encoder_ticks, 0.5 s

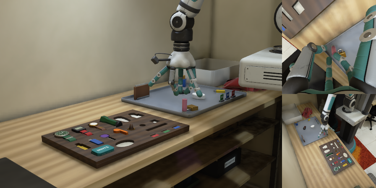R joints -1 20 133 1 27 100, 438 7 880, 0 1 -100, -18 -98 -1, 27, tips 0 -21 147, 113 -37 129, 13 18 147, -13 18 147, -109 -35 133. Torso joints 680. Base. Camera -108 1140 1179, 52 -82 -24, -85 -53 -1
2042,2270,3559,2064,2361,3183,27,0,-21,147,113,-37,129,13,18,147,-13,18,147,-109,-35,133,680,0,0,2048

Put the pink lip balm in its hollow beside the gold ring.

2094,2292,3564,2053,2334,3141,27,0,-21,147,113,-37,129,13,18,147,-13,18,147,-113,-36,129,680,0,0,2048
